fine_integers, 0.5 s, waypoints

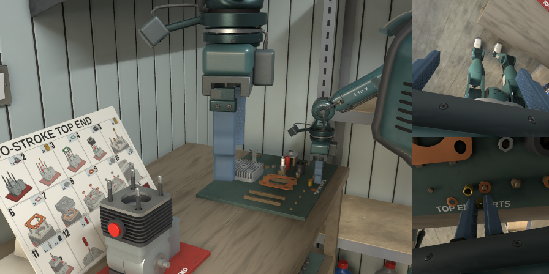R 178 -567 32, 0 0 -100, -17 -99 0, 11. L 357 178 359, 0 0 -100, 0 -100 0, 110. Base. Camera 307 642 516, 16 -94 -29, -99 -17 0
17848,-56714,3155,31274,-2671,-66,1085,35703,17833,35876,31413,27,-2,11000,0,0,0

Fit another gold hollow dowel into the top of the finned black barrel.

30356,-47109,11737,31227,-3365,-125,794,35678,17853,35891,31414,28,-2,11000,-12,-6,-1
